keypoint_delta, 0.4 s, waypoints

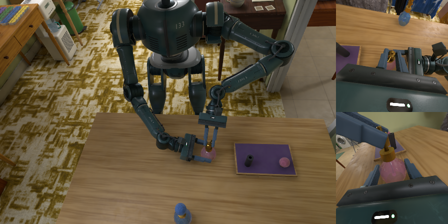R 79 915 446, 95 20 -22, -23 0 -97, 66. L 76 839 451, -21 59 -78, -97 0 26, 21. Base. Camera 956, -9 80 60, 99 11 0

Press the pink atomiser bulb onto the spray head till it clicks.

R500501500497500491502500510 L500496500462499510537499490 B500500500
